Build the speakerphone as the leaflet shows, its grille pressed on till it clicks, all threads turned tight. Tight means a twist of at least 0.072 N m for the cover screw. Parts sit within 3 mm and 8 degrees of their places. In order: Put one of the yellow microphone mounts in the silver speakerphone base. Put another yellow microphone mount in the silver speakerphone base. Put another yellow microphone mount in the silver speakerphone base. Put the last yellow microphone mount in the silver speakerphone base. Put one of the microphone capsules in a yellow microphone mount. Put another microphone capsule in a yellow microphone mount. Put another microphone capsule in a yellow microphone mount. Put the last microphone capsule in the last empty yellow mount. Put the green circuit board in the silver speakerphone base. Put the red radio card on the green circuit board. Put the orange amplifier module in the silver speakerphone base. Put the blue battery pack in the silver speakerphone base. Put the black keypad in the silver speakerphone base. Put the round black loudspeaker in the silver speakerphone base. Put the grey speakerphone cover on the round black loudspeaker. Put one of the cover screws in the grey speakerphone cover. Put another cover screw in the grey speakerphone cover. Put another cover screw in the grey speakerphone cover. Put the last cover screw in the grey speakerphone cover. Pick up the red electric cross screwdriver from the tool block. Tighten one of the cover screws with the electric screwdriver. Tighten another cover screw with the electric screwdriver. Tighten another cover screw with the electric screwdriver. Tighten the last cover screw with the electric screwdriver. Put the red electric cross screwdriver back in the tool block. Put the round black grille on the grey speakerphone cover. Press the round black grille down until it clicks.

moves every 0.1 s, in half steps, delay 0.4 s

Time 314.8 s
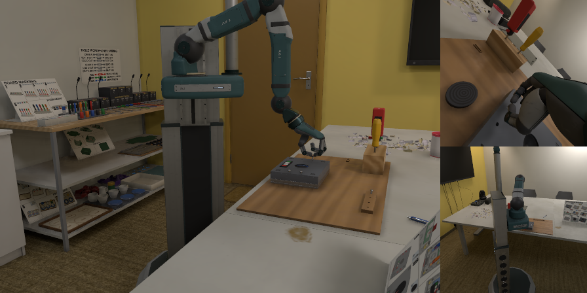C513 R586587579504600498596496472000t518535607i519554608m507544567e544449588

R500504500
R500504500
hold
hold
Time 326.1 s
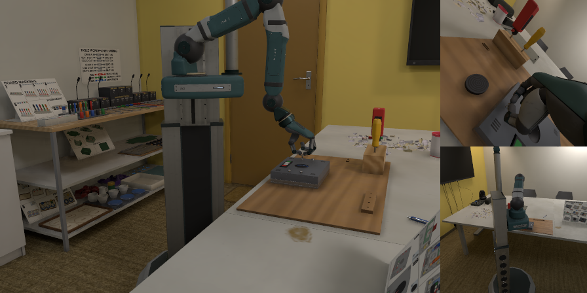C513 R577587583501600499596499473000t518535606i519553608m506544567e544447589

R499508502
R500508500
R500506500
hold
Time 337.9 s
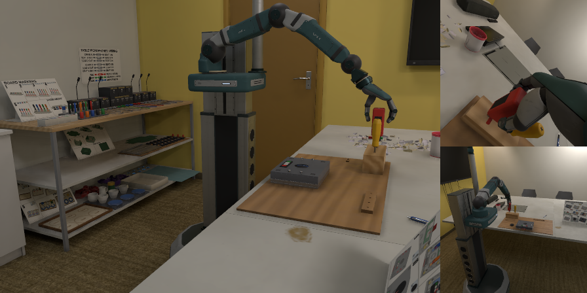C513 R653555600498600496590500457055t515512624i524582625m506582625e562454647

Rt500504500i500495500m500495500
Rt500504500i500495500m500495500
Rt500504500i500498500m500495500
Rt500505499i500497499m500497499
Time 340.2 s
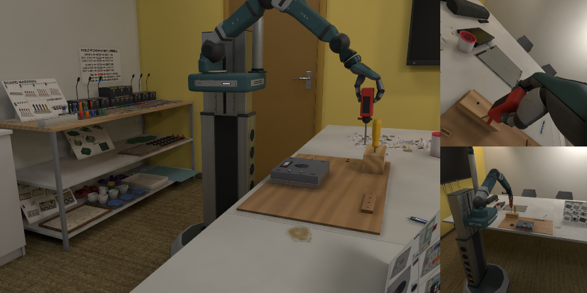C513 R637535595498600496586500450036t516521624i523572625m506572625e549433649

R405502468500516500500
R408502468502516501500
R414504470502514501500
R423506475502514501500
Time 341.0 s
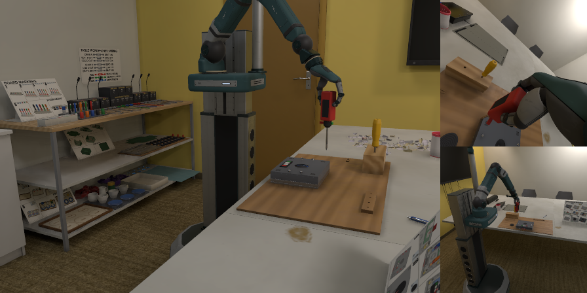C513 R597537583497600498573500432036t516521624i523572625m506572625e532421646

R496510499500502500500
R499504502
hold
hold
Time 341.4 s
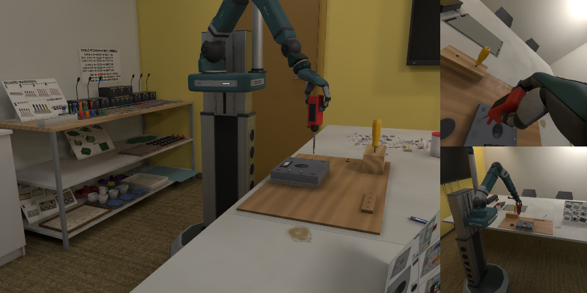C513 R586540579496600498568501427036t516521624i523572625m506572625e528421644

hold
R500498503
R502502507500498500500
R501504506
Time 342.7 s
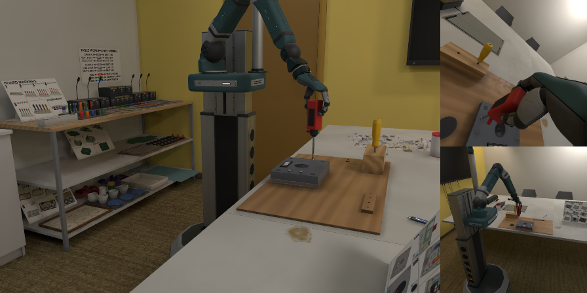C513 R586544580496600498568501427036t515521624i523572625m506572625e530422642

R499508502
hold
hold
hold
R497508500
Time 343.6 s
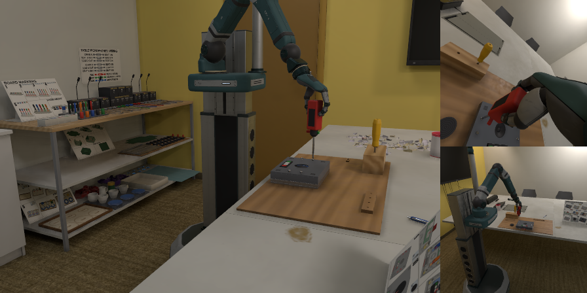C513 R586544580497600498568501427036t514521624i523572625m507572625e530423642

hold
R497510500
hold
hold
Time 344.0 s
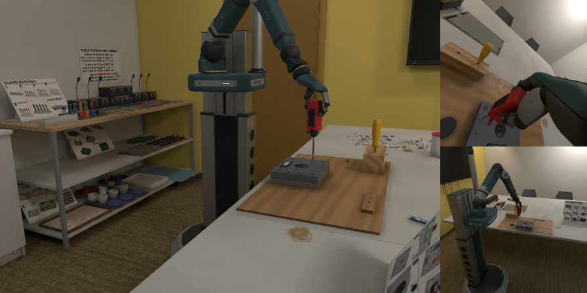C513 R586545580497600498568501427036t514521624i524572625m507572625e530423642

R499510502
Rt504532490
hold
hold
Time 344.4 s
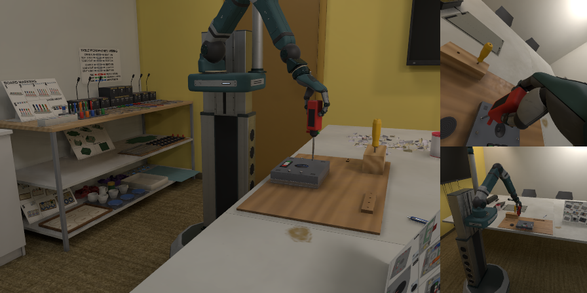C513 R586545580497600498568500427036t514521624i524571625m507572625e530423642

hold
hold
hold
hold
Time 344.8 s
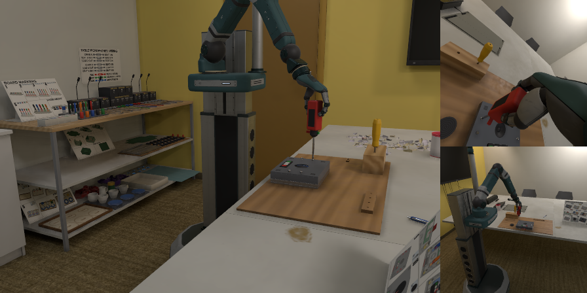C513 R586545580497600498568501427036t514521624i524572625m507572625e530423642

hold
hold
Rt505532490
hold
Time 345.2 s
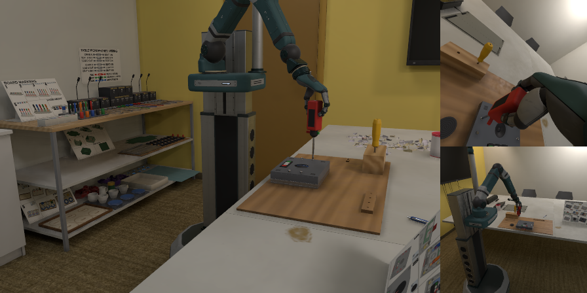C513 R586545580497600498568501427036t515521624i524572625m507572625e530423642

hold
hold
hold
hold
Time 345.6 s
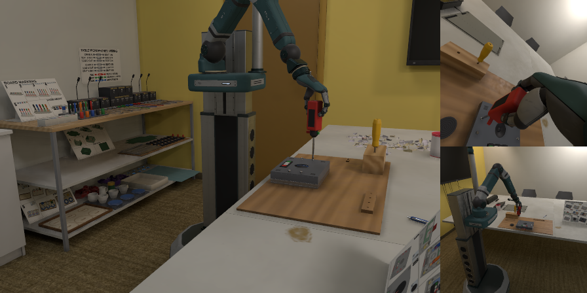C513 R586545580497600498568501427036t515521624i524572625m507572625e530423642

hold
hold
hold
hold
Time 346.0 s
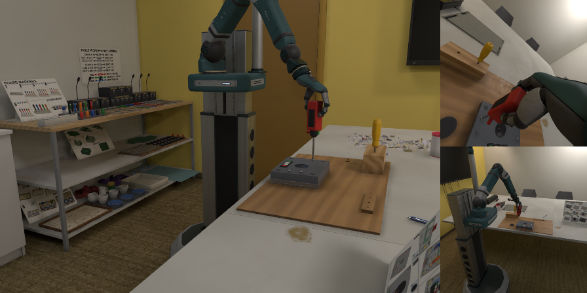C513 R586545580497600498568501427036t516521624i524572625m507571625e530423642

hold
hold
hold
hold
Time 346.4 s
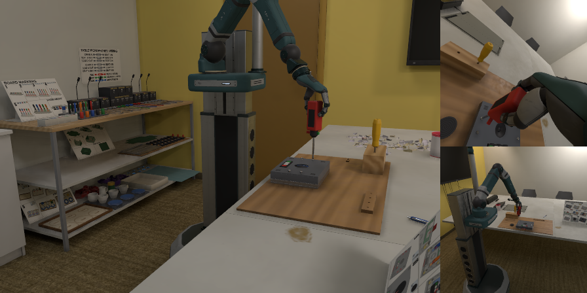C513 R586545580497600498568501427036t516521624i524572625m507571625e530423642

hold
hold
hold
hold
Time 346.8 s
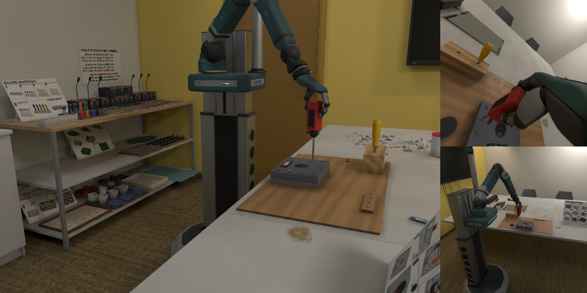C513 R586545580497600498568501427036t516521624i524572625m507571625e530423642

hold
hold
R498506499
hold
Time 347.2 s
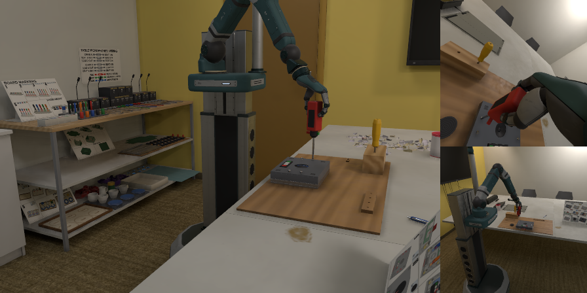C513 R586545580497600498568501427036t516521624i524572625m507571625e530423642

R497506500
hold
hold
R496504499
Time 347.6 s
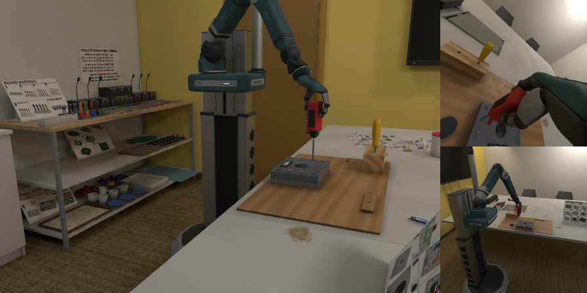C513 R586545580497600498568501427036t515521624i524571625m507572625e530423642

R496502499t510532490i498485496m498482495
R494500498
Rt514532490m498482494
hold
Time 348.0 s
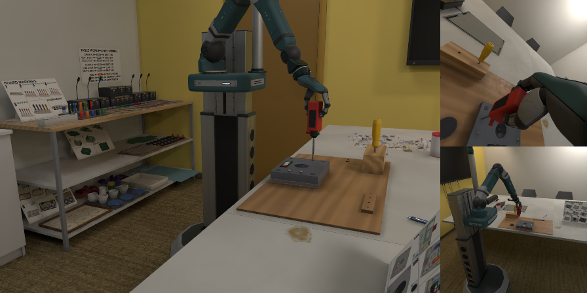C513 R586545580497600498569501427036t511521624i524571625m507573625e530423642

hold
R494498498
R496496499
R498496499499498502500
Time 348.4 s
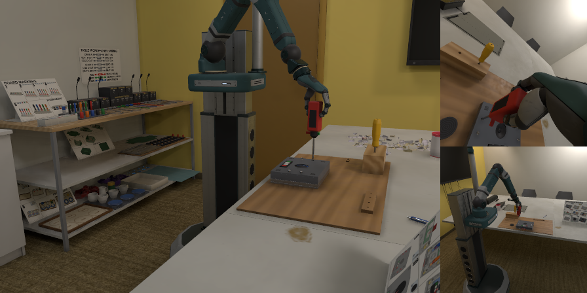C513 R587545581496600498569501428036t510521624i524571625m507573626e530423642

R502496501498494503500
R502498504498492503500
R502498504498492503500
R503498505498492503500
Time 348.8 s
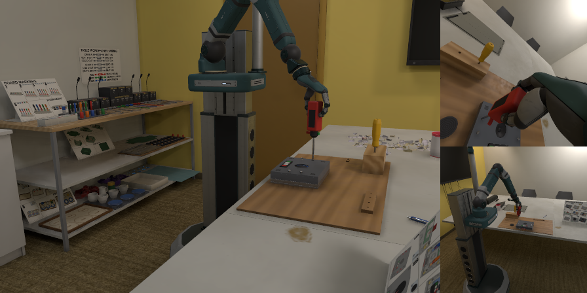C513 R586545581496600498569501427036t515521624i524571625m507572625e530423642

R503498505498492503500i498484496m499485495
R503498505498492503500
R502498507498492503500
R502498507498492503500
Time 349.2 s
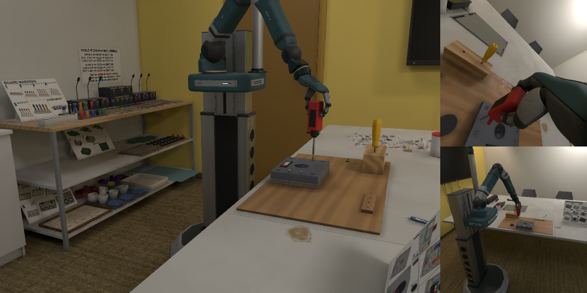C513 R587545581494600495573501432036t517520624i524571625m506571625e531423642

R502498507498494503500
R502498504499496502500
Rt502533489
hold
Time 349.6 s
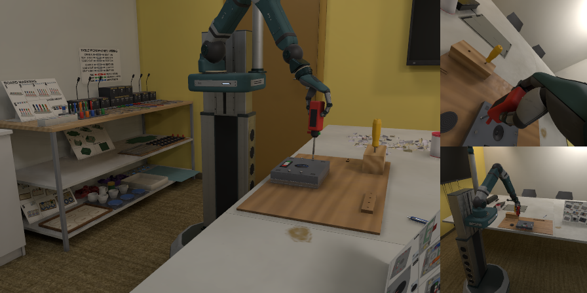C513 R588545583491599492577502437036t519521624i524572625m506571625e531423643

hold
hold
R497496500
R497494500t501533489m500486495
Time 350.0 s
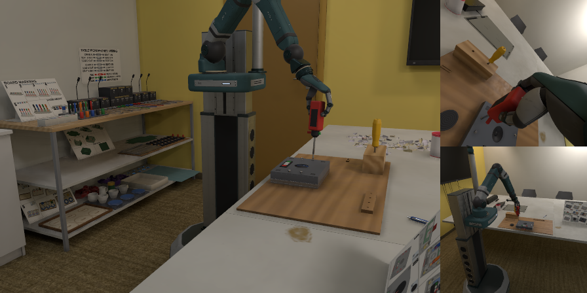C513 R589545583490599491579502439036t519521624i523572625m506571625e532423643

hold
hold
R500496500
Rt500533489
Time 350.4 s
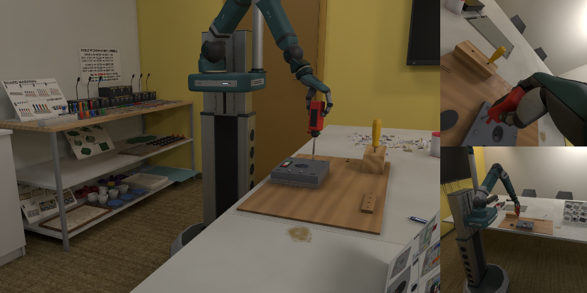C513 R588545583490599491579502439036t519521624i523572625m506571625e532423643

R498496499501504498500
R495496496502506497500
R494496495502508497500
R495498493502508497500
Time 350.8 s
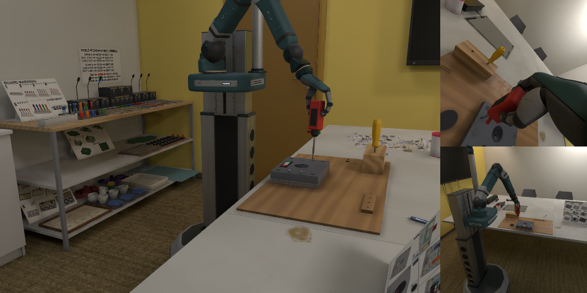C513 R588545583490599491579502439036t519521624i523572625m506571625e532423643

R495498493502508497500
R495498496502508497500
Rt500532489
R498496499
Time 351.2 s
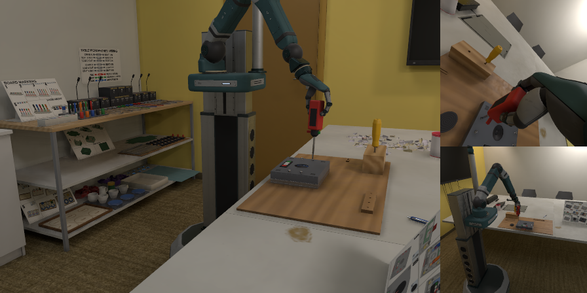C513 R588545582492599493576502435036t517521624i523572625m506571625e531423643

hold
hold
R499498502
hold
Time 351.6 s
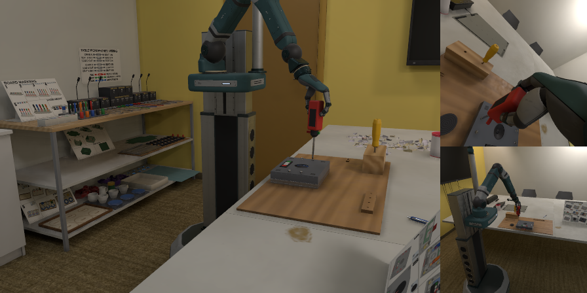C513 R587545582493600495574501432036t516521624i523572625m506571625e531423643

R496490502500502500500
R492476501503504500500
R479468504504508498500
R461470507505516497500
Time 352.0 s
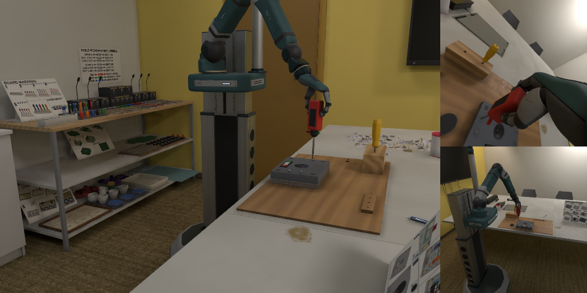C513 R587545581493600495574501432036t515521624i523572625m506572626e531423643

R455480508507518495500
R461498507505516497500
R473510504504510498500
R487516500
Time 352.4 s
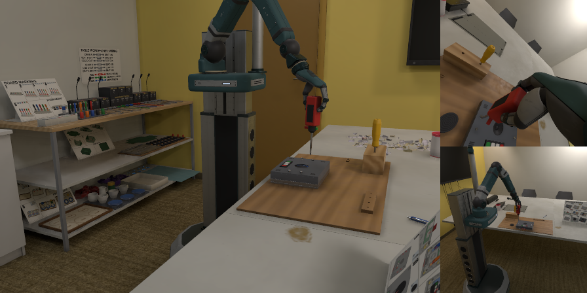C513 R584540582494600497570502429036t515521624i523572625m506572626e528420645

R496514499502502501500
hold
R500498500500500500500
hold
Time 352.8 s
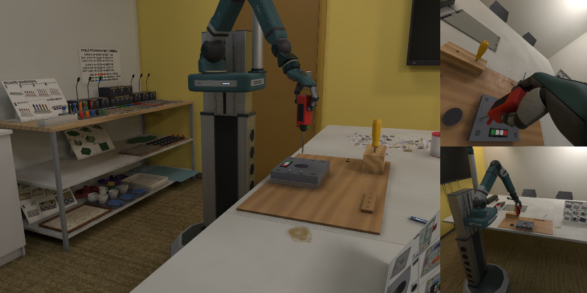C513 R577540584497600501563503422036t515521624i523572625m506572626e524417646

hold
R500500497
R501502493
R501506496
R500508500
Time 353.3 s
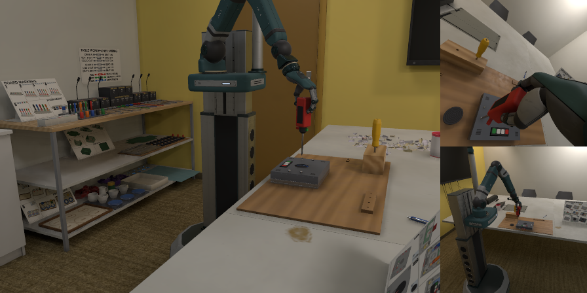C513 R577542584497600502562503422036t515521624i523572625m506572626e525418645

R499504502
R500502500
R498502499
R500502500
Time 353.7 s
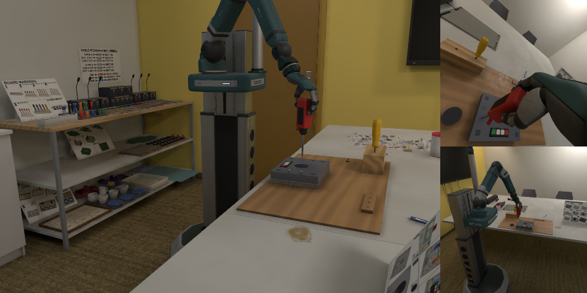C513 R577543583497600502562504422036t515521624i523572625m506572626e525419644

R499500502
hold
hold
R500504500
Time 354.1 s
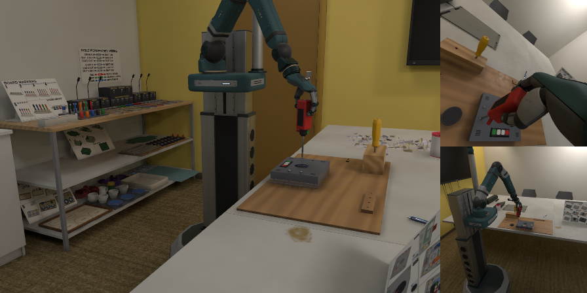C513 R577544583497600502562503422036t515521624i523572625m506572626e526420643

R500508500
R499508502
hold
hold
R499508502
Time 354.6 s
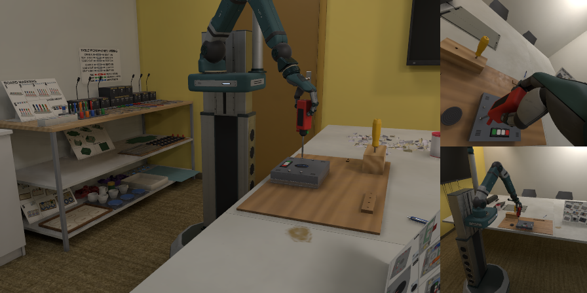C513 R577544583497600502562503422036t515521624i523572625m506572626e526420643

hold
hold
Rt504532490i499484496
R499508502
